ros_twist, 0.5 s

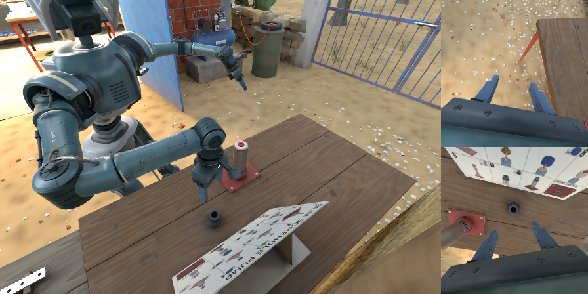R 509 -291 219, -1 -1 -100, -35 -94 1, 71. L 533 441 196, 47 20 -86, 40 -91 1, 64. Base. Camera 602 -638 725, -13 71 -69, 98 18 -1

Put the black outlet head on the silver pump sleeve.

right_twist: {linear: {x: 0.000, y: -0.001, z: -0.192}, angular: {x: 0.00, y: 0.01, z: 0.32}}
right_gripper: {position: 0.071}
left_twist: {linear: {x: 0.000, y: 0.000, z: 0.000}, angular: {x: 0.00, y: 0.00, z: 0.00}}
left_gripper: {position: 0.064}
cmd_vel: {linear: {x: 0.000, y: 0.000}, angular: {z: 0.000}}
